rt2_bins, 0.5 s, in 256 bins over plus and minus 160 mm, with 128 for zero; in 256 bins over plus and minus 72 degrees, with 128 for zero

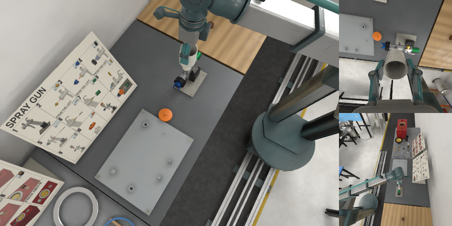R 294 -678 305, 0 0 -100, -99 -15 0, 53. Base. Camera 653 -533 856, -27 -16 -95, -51 86 0

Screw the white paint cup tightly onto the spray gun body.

0 128 128 119 128 128 128 141 128 128 128
